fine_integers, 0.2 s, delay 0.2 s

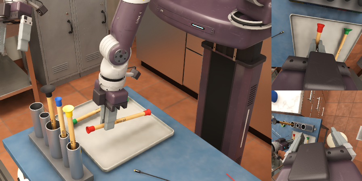R 642 -191 1095, 45 43 -78, 36 -89 -28, 94. L 512 87 927, 14 -3 -99, -6 -100 3, 10. Base. Camera 922 736 1554, -51 -65 -56, -78 62 -1
64218,-19111,109460,-26224,-3932,-7588,9400,51183,8721,92711,31024,-932,2266,1039,0,0,0

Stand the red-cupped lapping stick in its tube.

64166,-19114,109495,-26228,-3926,-7603,9400,52610,7608,101650,29794,-1785,6739,38,11,-13,2
